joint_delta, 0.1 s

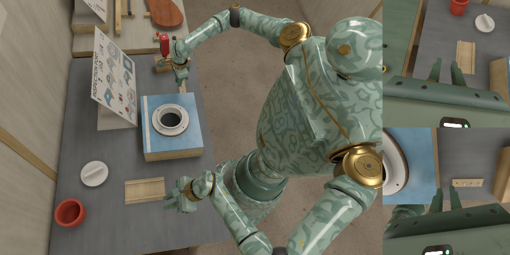R joints 55 63 -65 98 101 -98 -131, 434 -381 148, 1 0 -100, 23 -97 0, 17. L joints 79 41 -103 108 50 -77 -76, 540 183 176, 66 2 -75, -5 -100 -7, 24. Torso joints 421. Base. Camera 547 392 1091, -13 -48 -87, -99 14 7

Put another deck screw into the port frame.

R444529506467462582470500 L500500500499500500500500 B500500500
